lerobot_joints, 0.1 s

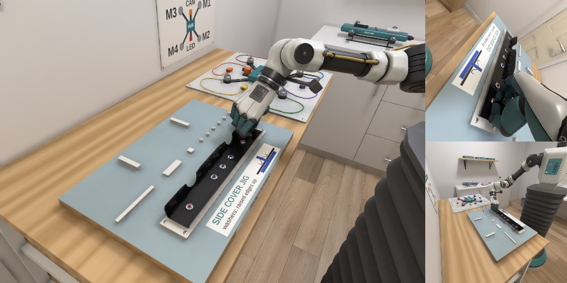R joints -8 47 114 69 -66 -56, 389 -323 36, 19 -8 -98, 41 91 0, 0, tips 17 35 105, 19 56 106, 6 43 74, -10 40 66, -21 39 60. Torso joints 389. Base. Camera 364 277 459, 15 -78 -61, -97 -22 4
{"j1.pos": -7.6, "j2.pos": 46.5, "j3.pos": 113.9, "j4.pos": 68.6, "j5.pos": -66.3, "j6.pos": -55.8, "grip.pos": 0, "thumb_x.pos": 17.1, "thumb_y.pos": 35.3, "thumb_z.pos": 105.2, "index_x.pos": 19.0, "index_y.pos": 55.8, "index_z.pos": 105.6, "middle_x.pos": 6.3, "middle_y.pos": 43.2, "middle_z.pos": 73.8, "ring_x.pos": -9.9, "ring_y.pos": 40.4, "ring_z.pos": 66.0, "little_x.pos": -20.9, "little_y.pos": 39.3, "little_z.pos": 59.5, "t1.pos": 388.8, "forward.pos": 0.0, "left.pos": 0.0, "turn_left.pos": 0.0}

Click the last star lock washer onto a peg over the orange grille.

{"j1.pos": -7.3, "j2.pos": 43.7, "j3.pos": 111.3, "j4.pos": 67.3, "j5.pos": -67.0, "j6.pos": -58.4, "grip.pos": 0, "thumb_x.pos": 18.1, "thumb_y.pos": 38.3, "thumb_z.pos": 105.2, "index_x.pos": 19.0, "index_y.pos": 54.8, "index_z.pos": 106.6, "middle_x.pos": 6.3, "middle_y.pos": 43.2, "middle_z.pos": 72.8, "ring_x.pos": -9.9, "ring_y.pos": 40.4, "ring_z.pos": 65.0, "little_x.pos": -20.9, "little_y.pos": 39.3, "little_z.pos": 58.5, "t1.pos": 388.1, "forward.pos": 0.0, "left.pos": 0.2, "turn_left.pos": 0.0}
